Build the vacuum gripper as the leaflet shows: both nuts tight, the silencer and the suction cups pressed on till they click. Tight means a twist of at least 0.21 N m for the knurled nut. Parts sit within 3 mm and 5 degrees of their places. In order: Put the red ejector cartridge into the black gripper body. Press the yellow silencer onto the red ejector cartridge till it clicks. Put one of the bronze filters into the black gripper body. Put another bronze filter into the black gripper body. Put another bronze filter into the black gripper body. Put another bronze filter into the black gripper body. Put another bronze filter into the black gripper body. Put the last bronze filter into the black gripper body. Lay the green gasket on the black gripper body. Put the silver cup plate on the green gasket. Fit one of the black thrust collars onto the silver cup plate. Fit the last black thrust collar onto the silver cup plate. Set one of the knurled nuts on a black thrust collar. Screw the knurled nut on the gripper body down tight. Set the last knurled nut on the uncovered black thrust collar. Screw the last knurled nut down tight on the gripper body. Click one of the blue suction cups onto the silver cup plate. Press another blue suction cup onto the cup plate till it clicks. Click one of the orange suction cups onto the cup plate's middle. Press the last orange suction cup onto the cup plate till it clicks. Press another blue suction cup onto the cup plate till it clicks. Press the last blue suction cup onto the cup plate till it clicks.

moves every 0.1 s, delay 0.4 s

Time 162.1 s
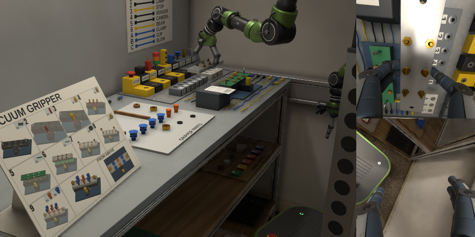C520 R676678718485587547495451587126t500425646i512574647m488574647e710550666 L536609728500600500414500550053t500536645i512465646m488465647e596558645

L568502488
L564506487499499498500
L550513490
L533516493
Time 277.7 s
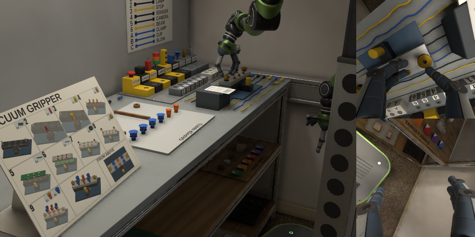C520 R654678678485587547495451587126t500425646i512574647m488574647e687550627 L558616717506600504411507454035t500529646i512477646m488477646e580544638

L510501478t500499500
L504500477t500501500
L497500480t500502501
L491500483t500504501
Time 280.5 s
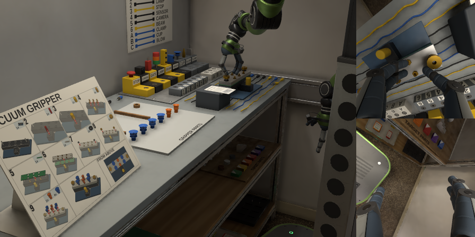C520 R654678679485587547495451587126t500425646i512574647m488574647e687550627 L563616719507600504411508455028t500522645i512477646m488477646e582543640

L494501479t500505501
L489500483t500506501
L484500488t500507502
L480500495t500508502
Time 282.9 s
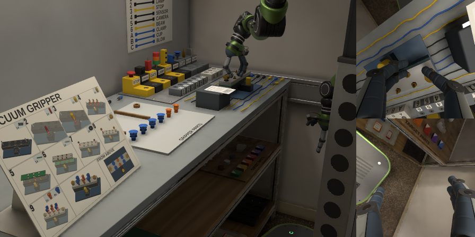C520 R654678678485587548495451587126t500425646i512574647m488574647e687550627 L566616710507600504411508455027t500521644i512477646m488477646e584548632

L485500516t500506502
L490500520
L498500521
L505499519t500498500
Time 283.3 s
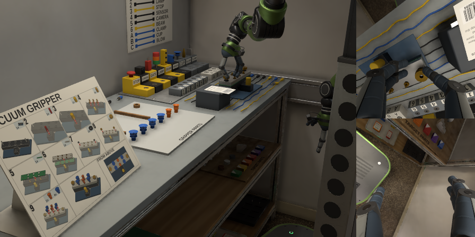C520 R654678678485587548495451587126t500425646i512574647m488574647e687550627 L561616709507600503411508454030t500524645i512477646m488477646e582549630

L512499514t500497499
L516498509t500495499
L518499501t500495499
L519500495t500494499
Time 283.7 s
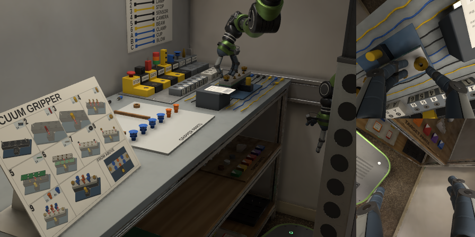C520 R654678679485587547495451587126t500425646i512574647m488574647e687550627 L557617715507600503411508454036t500530647i512477646m488477646e580546636

L518500487t500494499
L515501480t500495499
L508500477
L502500476t500501500
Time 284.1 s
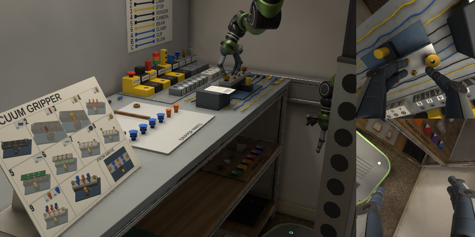C520 R654678679485587547495451587126t500425646i512574647m488574647e687550627 L562616719506600504411508455034t500528646i512477646m488477646e582543640

L494500480t500503500
L489500484
L484500490t500504501
L482500496t500505501
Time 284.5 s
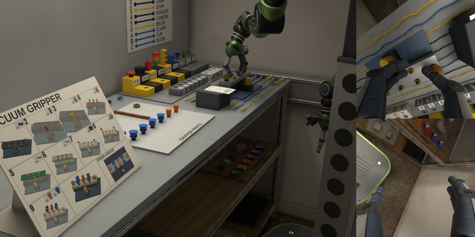C520 R654678679485587547495451587126t500425646i512574647m488574647e687550627 L567616715507600504411508455027t500521645i512477646m488477646e584546635

L481500503499500502500t500506502
L483501510499500503500t500507502
L487501511499500503500t500506502
hold
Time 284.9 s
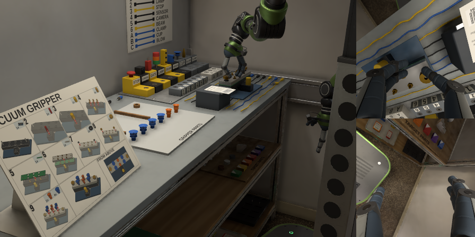C520 R654678678485587548495451587126t500425646i512574647m488574647e687550627 L564616709507600504411508455026t500520644i512477646m488477646e583550630

hold
L500499501500500501500t500498499
hold
Lt500497499
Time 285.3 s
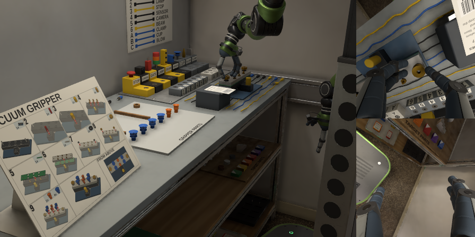C520 R654678678485587548495451587126t500425646i512574647m488574647e687550627 L558617710504600502411505454035t500529646i512477646m488477646e581548632

L500499499t500496499
L499500500
L499499504500500499500t500495499
L498498510501500497500
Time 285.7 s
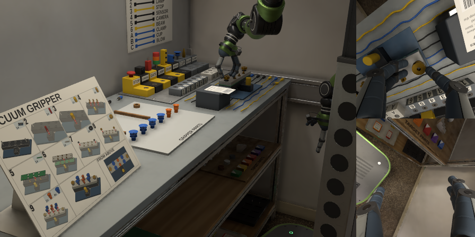C520 R654678679485587547495451587126t500425646i512574647m488574647e687550627 L558617712503600502411504454035t500529646i512477646m488477646e581547634

L499498515502500496500t500495499
L503499517
L508500516
L514499512t500495499
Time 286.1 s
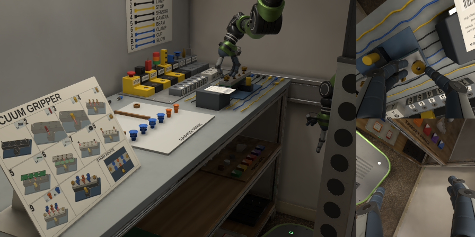C520 R654678678485587547495451587126t500425646i512574647m488574647e687550627 L557617712504600502411504454033t500527646i512477646m488477646e581547634

L517499505t500497500
L519499498
L517500492t500501500
L515500486t500503500
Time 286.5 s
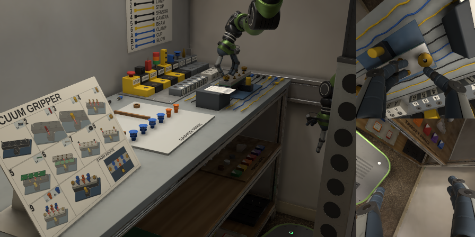C520 R654678679485587547495451587126t500425646i512574647m488574647e687550627 L558617718507600503411508454030t500524645i512477646m488477646e580543639

L510500482
L504500479t500504501
L498500478t500505501
L492501480t500506502
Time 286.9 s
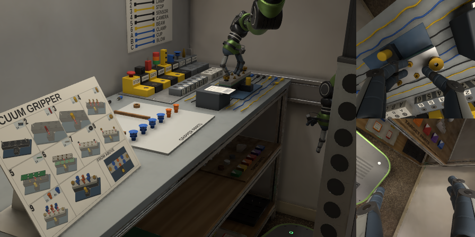C520 R654678679485587547495451587126t500425646i512574647m488574647e687550627 L564616719507600504411508454027t500521645i512477646m488477646e582543640

L486501484t500508502
L481500491
L478500499t500510502
L477501507t500512503
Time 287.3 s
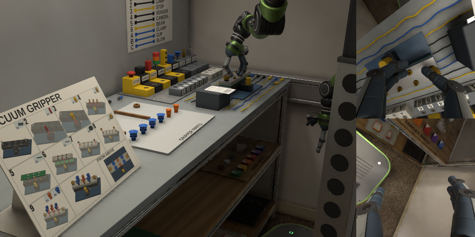C520 R654678679485587547495451587126t500425646i512574647m488574647e687550627 L566616713507600504411508455026t500520644i512477646m488477646e584547634

L480502514t500512503
L486502519t500508502
L494501521t500503501
L502499519t500496499
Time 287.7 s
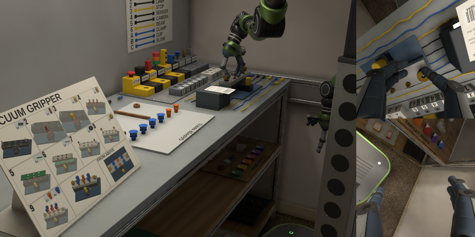C520 R654678678485587548495451587126t500425646i512574647m488574647e687550627 L562616709507600503412508454028t500522645i512477646m488477646e582549630

L508498515t500494498
L513498510t500493498
L516499504t500496499
L517500498t500497500
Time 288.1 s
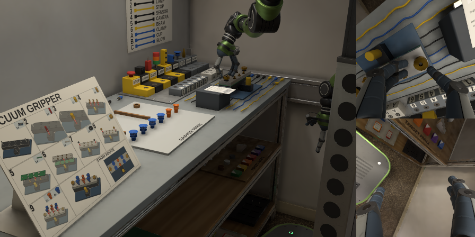C520 R654678679485587547495451587126t500425646i512574647m488574647e687550627 L557617715507600503412508454038t500532647i512477646m488477646e580545636

L518500494t500498500
L519500492
L517500487t500499500
L511500476
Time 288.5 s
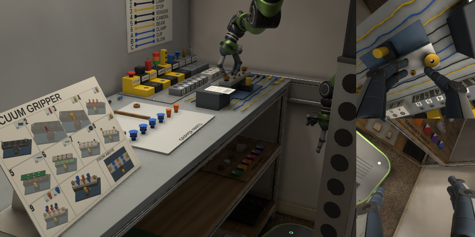C520 R654678678485587547495451587126t500425646i512574647m488574647e687550627 L561617719507600503411508454032t500526645i512477646m488477646e581542641

L500499469t500501500
L485500469
L473500480500500501500
L468500498499500502500
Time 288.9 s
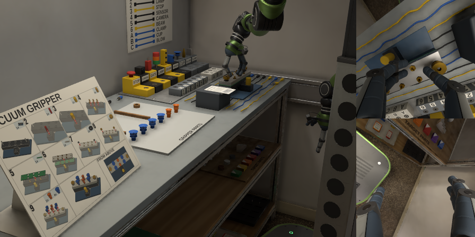C520 R654678679485587547495451587126t500425646i512574647m488574647e687550627 L567617717507600503411508454030t500524645i512477646m488477646e584544639

L471500511498500503500
L482499512498500503500
L492500507
hold
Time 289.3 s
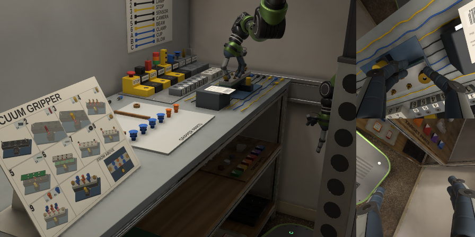C520 R654678678485587548495451587126t500425646i512574647m488574647e687550627 L562617708506600504411507454030t500524645i512477646m488477646e583550629

hold
hold
L500501498t500501500i500499500m500499500
L500504498500496500500
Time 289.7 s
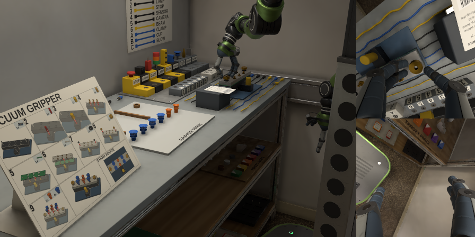C520 R654678679485587547495451587126t500425646i512574647m488574647e687550627 L556617711504600501411504454031t500525645i512477646m488477646e581547634

L500504499500477499500
L500502499499459499500
L500499499499461500500
hold
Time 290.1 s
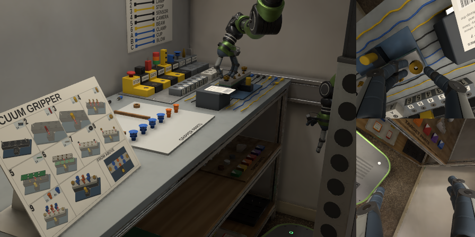C520 R654678678485587548495451587126t500425646i512574647m488574647e687550627 L556617711503600501411504454032t500525645i512476646m488477646e581547634

L500499498499491500500
hold
hold
hold
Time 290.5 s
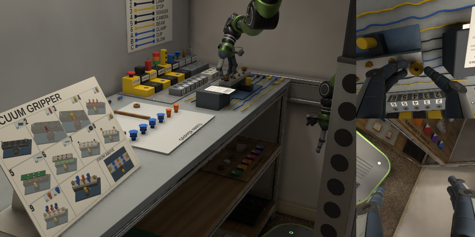C520 R654678679485587547495451587126t500425646i512574647m488574647e687550627 L556618711503600502434504425033t500526645i512476647m488476646e579543639

hold
L500500498499500502500t500495500i500505500m500504500
L501500498499504504500
L502500498499523503500m500504500
